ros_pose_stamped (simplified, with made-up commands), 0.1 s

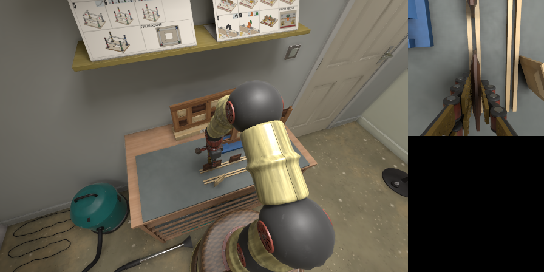R 476 -58 76, -1 -1 -100, -100 4 1, 13. Camera 47 164 947, 57 -22 -79, -36 -93 0
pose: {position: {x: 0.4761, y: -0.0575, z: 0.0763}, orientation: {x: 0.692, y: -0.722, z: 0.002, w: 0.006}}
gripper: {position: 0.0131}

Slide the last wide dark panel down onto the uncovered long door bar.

pose: {position: {x: 0.4771, y: -0.0602, z: 0.0927}, orientation: {x: 0.692, y: -0.722, z: 0.003, w: 0.005}}
gripper: {position: 0.0075}
